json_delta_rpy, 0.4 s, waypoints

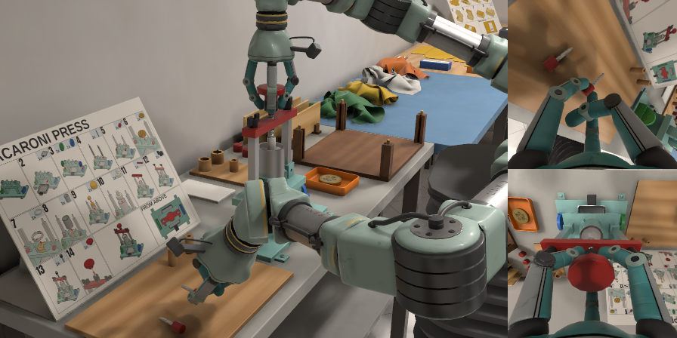R 548 46 275, 1 0 -100, 59 81 1, 25, tips 0 -22 146, 17 9 146, -18 9 146. L 534 395 57, 58 -19 -79, 75 -25 61, 24, tips 0 -28 102, 14 -7 150, -13 -8 150. Base. Camera 102 1189 620, 36 -86 -37, -92 -39 0

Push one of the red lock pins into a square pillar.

{"right": {"position": {"x": -0.2, "y": 0.3, "z": -0.7}, "rotation": {"roll": -0.2, "pitch": -0.1, "yaw": 0.6}, "grip": 0.45, "thumb": {"thumb_x": 0.0, "thumb_y": -23.3, "thumb_z": 0.0}, "index": {"index_x": 19.6, "index_y": 11.6, "index_z": 0.9}, "middle": {"middle_x": -19.2, "middle_y": 11.7, "middle_z": 0.9}}, "left": {"position": {"x": -19.2, "y": -69.3, "z": 44.3}, "grip": 0.06, "thumb": {"thumb_x": 0.0, "thumb_y": -0.1, "thumb_z": -0.8}, "index": {"index_x": -6.8, "index_y": 0.7, "index_z": -2.3}, "middle": {"middle_x": 8.1, "middle_y": 1.1, "middle_z": -2.8}}, "base": {"forward": -0.1, "left": -0.1, "turn_left": 0.0}}
